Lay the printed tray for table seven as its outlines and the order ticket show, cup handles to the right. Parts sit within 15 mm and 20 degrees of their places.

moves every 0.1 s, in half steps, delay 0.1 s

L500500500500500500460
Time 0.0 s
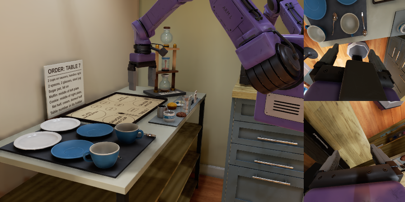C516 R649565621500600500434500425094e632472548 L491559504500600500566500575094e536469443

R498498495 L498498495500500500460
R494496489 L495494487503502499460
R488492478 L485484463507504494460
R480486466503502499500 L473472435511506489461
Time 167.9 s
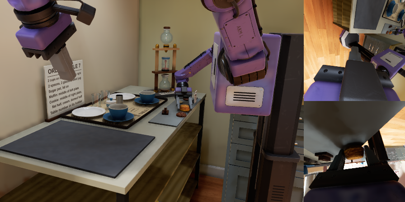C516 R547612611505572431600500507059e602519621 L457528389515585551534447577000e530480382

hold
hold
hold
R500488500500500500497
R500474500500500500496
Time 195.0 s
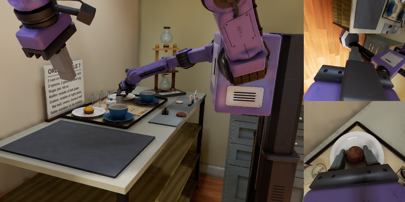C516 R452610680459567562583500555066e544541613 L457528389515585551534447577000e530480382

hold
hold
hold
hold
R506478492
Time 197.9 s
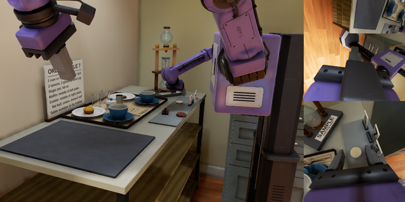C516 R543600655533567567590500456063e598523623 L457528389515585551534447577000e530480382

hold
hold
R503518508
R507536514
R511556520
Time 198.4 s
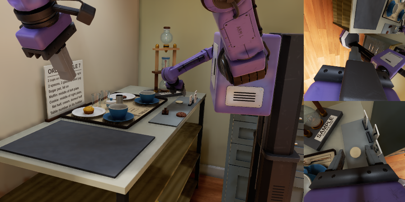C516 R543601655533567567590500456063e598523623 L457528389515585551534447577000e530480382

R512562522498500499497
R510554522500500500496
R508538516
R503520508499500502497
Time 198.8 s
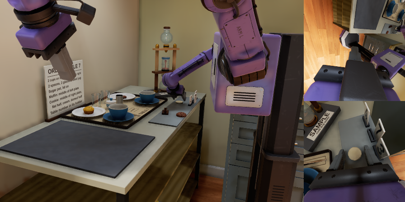C516 R545610659533567567590500455059e595525623 L457528389515585551534447577000e530480382

hold
hold
R500500500500500500497
hold
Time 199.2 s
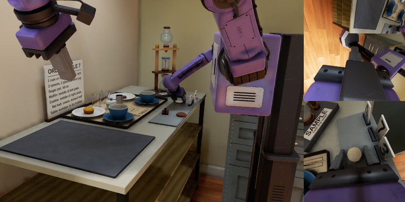C516 R545612660533567566590500455056e594525623 L457528389515585551534447577000e530480382

R500500500500500500497
hold
R500500500500500500497
hold
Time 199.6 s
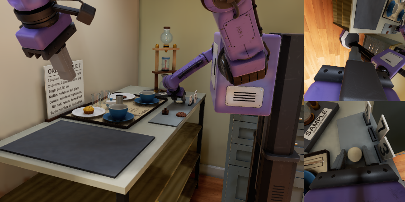C516 R545612660533567566589500455047e594525623 L457528389515585551534447577000e530480382

R500500500500500500497
hold
hold
hold
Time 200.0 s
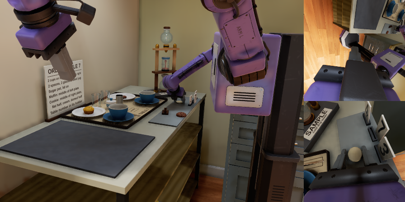C516 R545612660533567566589500455045e594525623 L457528389515585551534447577000e530480382

R500484500
R500462500500498500500
R499426502500494500500
R493396501500488500500
R466384508500476500500
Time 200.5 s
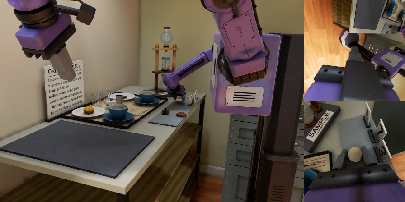C516 R545608660532567567590500456045e597524623 L457528389515585551534447577000e530480382

R433390515501466498500
R394420525501460498500
R367454533500456500500
R350482537502456501500
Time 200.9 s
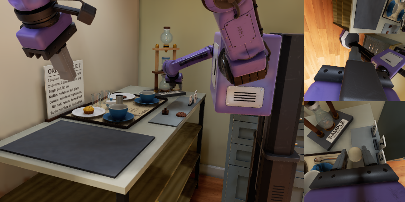C516 R534589662520567571596500474045e600523622 L457528389515585551535447577000e530480382

R344496537502454501500
R341502533502454501500
R341504533502454501500
R339504533500454500500
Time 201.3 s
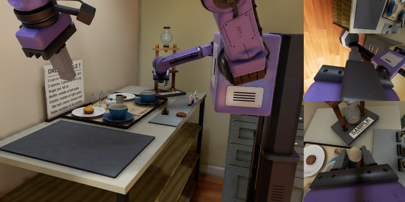C516 R513588668504567574600500495045e590525624 L457528389515585551534447577000e530480382

R339504533499454502500
R340504531499452502500e410522493
R342506532501452503500
R342510530501452503500
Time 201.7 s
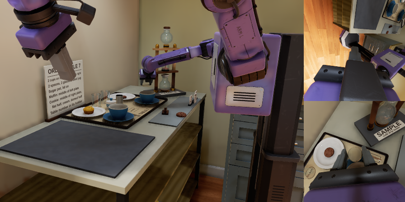C516 R487589673486568572598499519045e575528625 L457528389515585551534447577000e530480382

R347520529501454503500
R361542527501456503500
R383564521502460501500
R418572514502470501500e422542463
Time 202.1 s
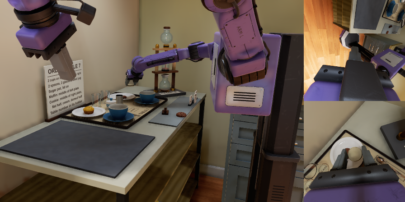C516 R463592678468568567590500543045e559532621 L457528389515585551534447577000e530480382

R449564507502480501500
R477544503
hold
hold
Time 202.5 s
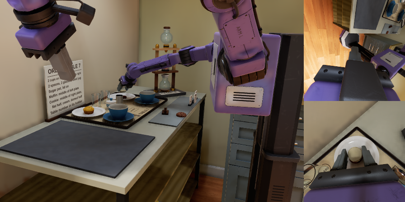C516 R452602680459567562583499555045e547538616 L457528389515585551534447577000e530480382

hold
hold
hold
hold
R500516500
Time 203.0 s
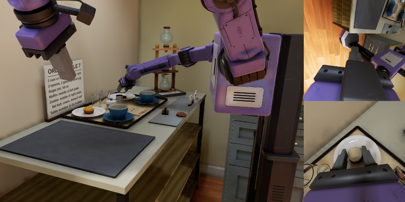C516 R452603680459567562583500555045e547538616 L457528389515585551534447577000e530480382

R500530500
R500538500
R498532499500500500513
R500520500
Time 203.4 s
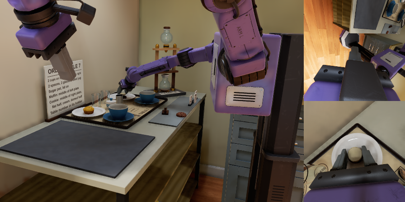C516 R452607680459567562583500555048e546540614 L457528389515585551534447577000e530480382

hold
hold
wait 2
R503490497
R506474492
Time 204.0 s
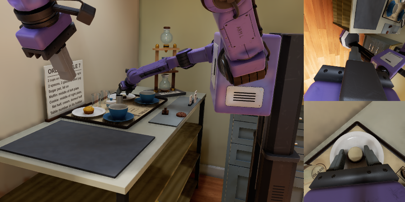C516 R452609680459567562583500555058e545541614 L457528389515585551534447577000e530480382

R513442484496504500500
R520412474491512501500
R533398462482524501500e552458532
R547402450478534500500
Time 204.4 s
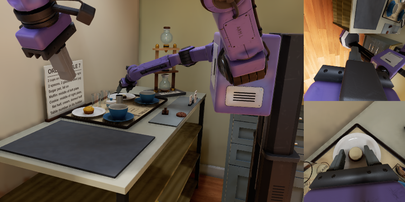C516 R454600678461568562585501552058e552535618 L457528389515585551534447577000e530480382

R567432433475542498500
R583462420475546498514
R595488407476548496500
R601502403477548497500
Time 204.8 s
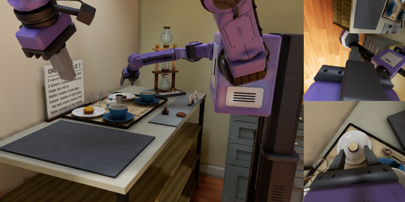C516 R464589667474576559594507532072e561530622 L457528389515585551534447577000e530480382

R602510402480550496500
R602512402483550495500
R602512402485552494500
R602512400487552495500
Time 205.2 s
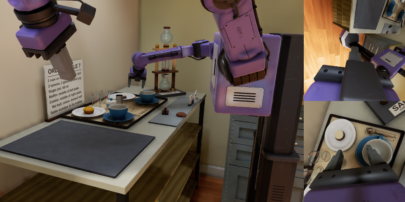C516 R480590651491583556600508505072e568528624 L457528389515585551534447577000e530480382

R604512400490554494500
R604512400492554492500
R602510402493554491500
R602510402496554490500
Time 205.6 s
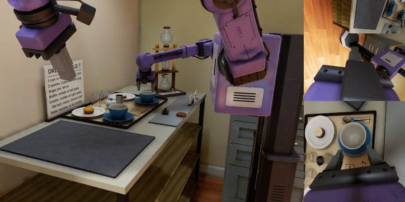C516 R496592635508585551597505476072e572527624 L457528389515585551534447577000e530480382

R602510402498554490500
R602510400502554490500
R602508400505552489500e501504498
R602508400507552488500e498508499
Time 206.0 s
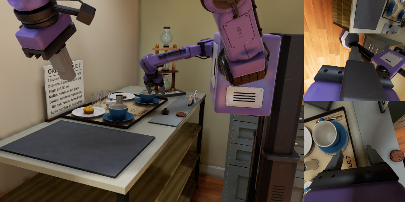C516 R512594620526585546586501449072e574527625 L457528389515585551534447577000e530480382

R602508400507552488500
R602510402510552487500
R598516404512548488500
R592524410512542488500
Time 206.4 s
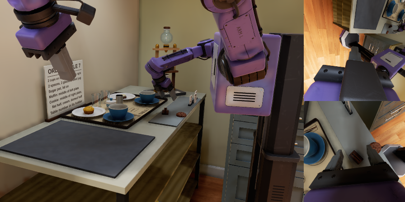C516 R526595606541582541571499430072e574528624 L457528389515585551534447577000e530480382

R567530433508530490500
R541530459505520493500
R518522482
hold
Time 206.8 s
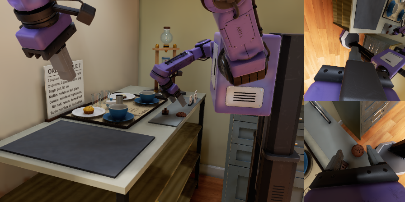C516 R538599593553577536556500417072e570529624 L457528389515585551534447577000e530480382

hold
hold
hold
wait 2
R507518503
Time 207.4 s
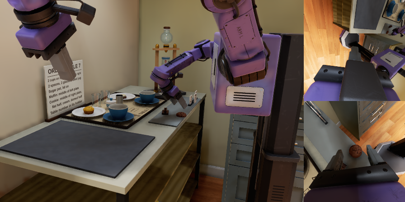C516 R539600593553577535555500417072e570529624 L457528389515585551534447577000e530480382

R512536507
R519556512
R521564513500500500497
R517556511500500500496
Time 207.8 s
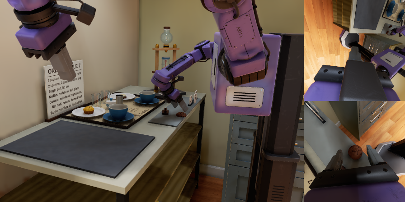C516 R541606594554577535555500417072e571531624 L457528389515585551534447577000e530480382

R512540507
R507522505500498500497
hold
hold
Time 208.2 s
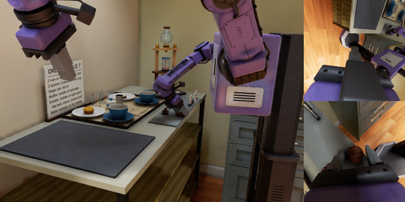C516 R543612595554576536556500417065e571532624 L457528389515585551534447577000e530480382

R500500500500500500497
hold
R500500500500500500497
hold
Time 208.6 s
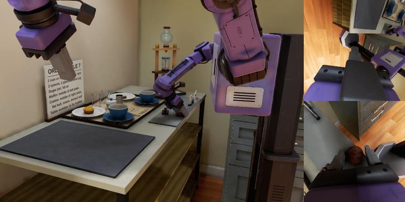C516 R543613595554576536556500417059e571532624 L457528389515585551534447577000e530480382

R500500500499500502497
hold
R500498500500500500497
hold
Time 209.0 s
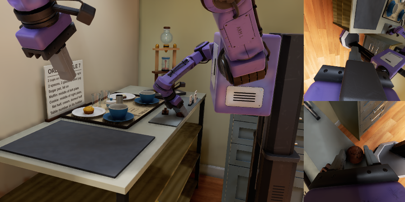C516 R543613595553577536556500417053e571532624 L457528389515585551534447577000e530480382

R500500500500500500497
R500500500
hold
hold
R500492500
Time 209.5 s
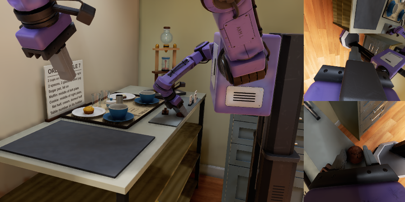C516 R543613595553577536556500417052e571532624 L457528389515585551534447577000e530480382

R500480500
R500450500500498500500
R497418503500494500500
R486390514500482500500
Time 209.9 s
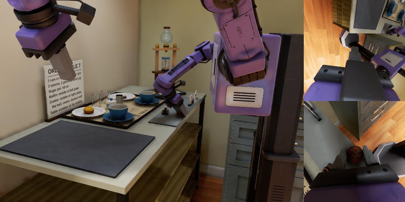C516 R543608595553577536556500417052e573530624 L457528389515585551534447577000e530480382

R471380529501468498500
R444400557501456498500
R416430582501450498500
R397462602503448499500
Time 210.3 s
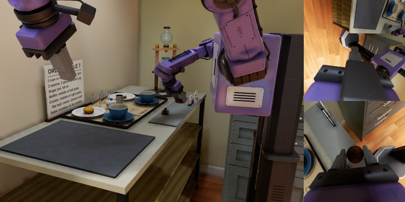C516 R539592599548577542567500426052e577527625 L457528389515585551535447577000e530480382

R387482611503448499500
R383494614502446501500e487512499 Le498500499
R383498614500446500500
R381500613500444500500
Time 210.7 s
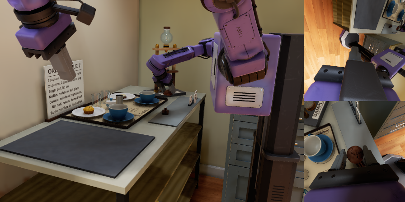C516 R520588618532577555587500450052e575528625 L457528389515585551534447577000e530480382

R381500613502444501500
R380500612501444503500
R380500610501444503500
R378500610501444503500
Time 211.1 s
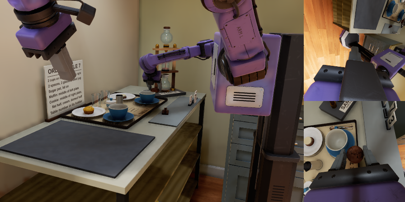C516 R501588636515577562597499477052e571529624 L457528389515585551534447577000e530480382

R378500610501444503500
R379500608501444503500
R379500608501444503500
R379500608503444503500e455516488
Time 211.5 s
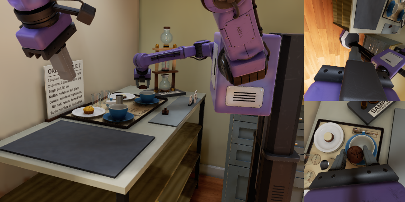C516 R485588651499577563600499502052e567529624 L457528389515585551534447577000e530480382

R380500606503444503500
R383510605504444502500
R388524598502446501500
R405550582502452501500
